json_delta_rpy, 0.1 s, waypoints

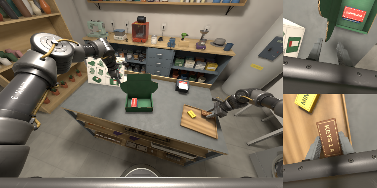R 525 -531 45, 14 31 -94, 91 -41 0, 43. L 718 170 233, 14 -17 -98, -99 -2 -14, 36. Base. Head 0 47. Camera 131 -1 702, 68 0 -73, 0 -100 0

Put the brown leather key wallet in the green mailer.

{"right": {"position": {"x": 8.1, "y": 20.5, "z": 41.4}, "rotation": {"roll": 0.0, "pitch": 0.0, "yaw": 0.6}, "grip": 0.37}, "left": {"position": {"x": -0.7, "y": 0.7, "z": 0.4}, "rotation": {"roll": -0.1, "pitch": -0.3, "yaw": 0.2}}, "base": {"forward": 0.3, "left": 0.0, "turn_left": 0.1}, "head": {"pan": -0.4, "tilt": -0.6}}
